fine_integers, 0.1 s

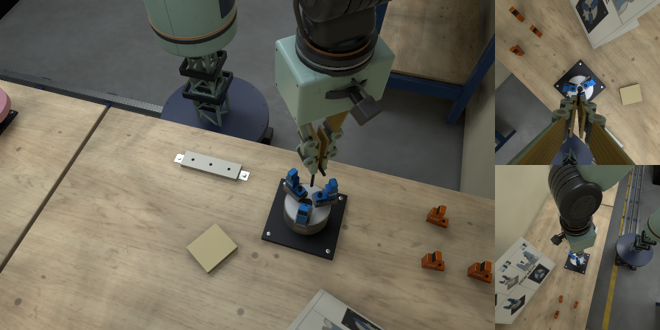R 544 -628 220, 0 0 -100, -78 -62 0, 4. Camera 582 -992 778, -22 48 -85, 95 32 -6
54448,-62782,21983,-28244,13669,51,371

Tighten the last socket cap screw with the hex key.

54165,-62699,22032,-30239,8408,52,0
